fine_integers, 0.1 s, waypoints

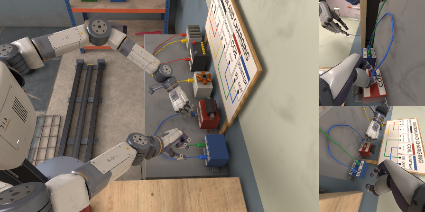R 685 -88 981, 70 -26 -67, 35 94 0, 14, tips 15 27 125, 15 68 125, 6 43 74, -10 40 66, -21 39 59. L 754 155 849, 72 -18 -67, 8 98 -18, 4, tips 16 -33 124, 16 -59 126, 7 -45 63, -10 -43 56, -22 -42 51. Base. Camera 554 -426 1741, 6 57 -82, 100 -5 4
68453,-8815,98107,4122,22746,-1831,1357,1494,2684,12465,1526,6751,12542,620,4329,7386,-986,4034,6581,-2118,3936,5941,75417,15493,84860,-16,23137,-2491,355,1570,-3327,12431,1567,-5855,12573,655,-4509,6270,-1040,-4255,5587,-2184,-4159,5099,0,0,0

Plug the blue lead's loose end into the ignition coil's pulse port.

68463,-8734,98192,4118,22742,-1826,1364,1458,2708,12464,1450,6660,12511,605,4333,7337,-993,3967,6625,-2091,3933,5945,75462,15538,84845,4,23140,-2492,0,1584,-4186,12127,1670,-4923,12272,651,-4515,6268,-968,-4203,5598,-2070,-3976,5233,4,-5,-4
